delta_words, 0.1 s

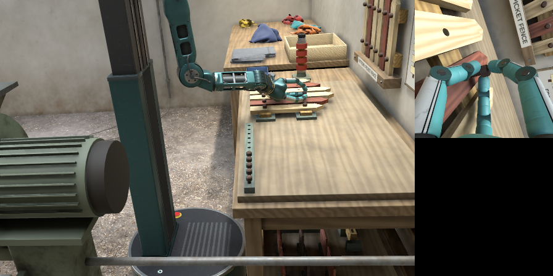R 349 549 1572, 94 27 19, 31 -53 -79, 15, tips 0 -15 153, 14 8 153, -14 8 152. Base. Camera 1401, -4 42 91, 100 9 0

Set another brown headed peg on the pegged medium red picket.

R right 0 close 14t500504498i495495497m505496498 B500500500
